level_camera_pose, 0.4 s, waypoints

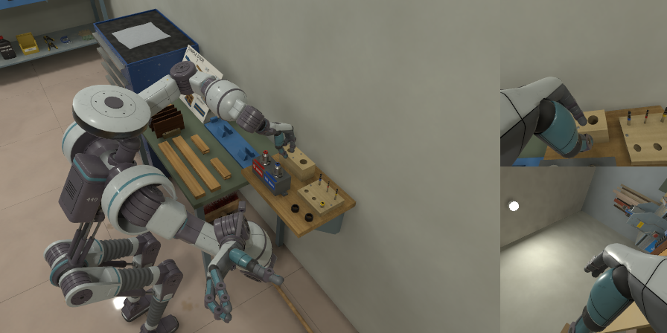R -5 767 406, 64 -16 -75, -77 -23 -60, 119, tips 21 -14 152, 30 130 154, 6 130 154. L 145 1053 1186, 29 94 -17, -65 6 -75, 8, tips 21 -38 153, 23 -79 155, 9 -54 92. Camera 1217, -1 69 72, 100 1 0
R499692352564484425423477440119t500500500i500500500m500500500 L536763547529594483435506425008t500500500i500500500m500500500

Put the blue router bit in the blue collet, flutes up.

L566771535511599500415509449008
